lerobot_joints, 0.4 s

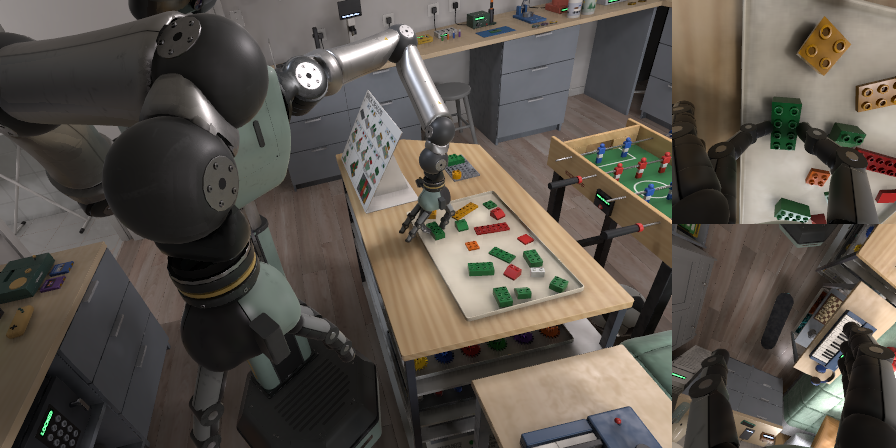R joints 136 12 -146 58 -84 59 26, 631 -263 1284, 0 0 -100, 0 100 0, 126, tips 0 -75 145, 23 74 147, 0 74 147, -23 74 147. L joints 35 93 -76 119 -52 -16 -6, 276 466 828, -1 0 -100, 46 89 -1, 25, tips 0 23 144, 23 -97 134, 0 -20 145, -23 -97 134. Torso joints 803. Base. Camera 870 -324 1631, -65 47 -60, 68 71 -17
{"right_j1.pos": 135.8, "right_j2.pos": 11.7, "right_j3.pos": -146.3, "right_j4.pos": 58.1, "right_j5.pos": -83.7, "right_j6.pos": 59.2, "right_j7.pos": 26.2, "right_grip.pos": 100, "right_thumb_x.pos": 0.0, "right_thumb_y.pos": -75.3, "right_thumb_z.pos": 145.1, "right_index_x.pos": 23.0, "right_index_y.pos": 73.6, "right_index_z.pos": 146.7, "right_middle_x.pos": 0.0, "right_middle_y.pos": 73.6, "right_middle_z.pos": 146.7, "right_ring_x.pos": -23.0, "right_ring_y.pos": 73.6, "right_ring_z.pos": 146.7, "left_j1.pos": 34.8, "left_j2.pos": 92.9, "left_j3.pos": -75.6, "left_j4.pos": 119.3, "left_j5.pos": -52.2, "left_j6.pos": -16.2, "left_j7.pos": -6.3, "left_grip.pos": 20, "left_thumb_x.pos": 0.0, "left_thumb_y.pos": 22.9, "left_thumb_z.pos": 144.1, "left_index_x.pos": 23.0, "left_index_y.pos": -97.2, "left_index_z.pos": 133.6, "left_middle_x.pos": 0.0, "left_middle_y.pos": -19.9, "left_middle_z.pos": 145.2, "left_ring_x.pos": -23.0, "left_ring_y.pos": -97.2, "left_ring_z.pos": 133.8, "t1.pos": 802.7, "forward.pos": 0.0, "left.pos": 0.0, "turn_left.pos": 0.0}

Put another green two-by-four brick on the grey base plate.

{"right_j1.pos": 135.9, "right_j2.pos": 11.8, "right_j3.pos": -146.2, "right_j4.pos": 58.2, "right_j5.pos": -83.7, "right_j6.pos": 59.2, "right_j7.pos": 26.3, "right_grip.pos": 100, "right_thumb_x.pos": 0.0, "right_thumb_y.pos": -75.3, "right_thumb_z.pos": 145.1, "right_index_x.pos": 23.0, "right_index_y.pos": 73.6, "right_index_z.pos": 146.8, "right_middle_x.pos": 0.0, "right_middle_y.pos": 73.6, "right_middle_z.pos": 146.8, "right_ring_x.pos": -23.0, "right_ring_y.pos": 73.6, "right_ring_z.pos": 146.8, "left_j1.pos": 35.8, "left_j2.pos": 96.2, "left_j3.pos": -74.1, "left_j4.pos": 121.9, "left_j5.pos": -53.9, "left_j6.pos": -14.2, "left_j7.pos": -4.5, "left_grip.pos": 8, "left_thumb_x.pos": 0.0, "left_thumb_y.pos": 0.2, "left_thumb_z.pos": 134.6, "left_index_x.pos": 23.0, "left_index_y.pos": -86.8, "left_index_z.pos": 140.4, "left_middle_x.pos": 0.0, "left_middle_y.pos": 12.7, "left_middle_z.pos": 129.2, "left_ring_x.pos": -23.0, "left_ring_y.pos": -90.0, "left_ring_z.pos": 139.4, "t1.pos": 802.6, "forward.pos": 0.0, "left.pos": 0.0, "turn_left.pos": 0.0}
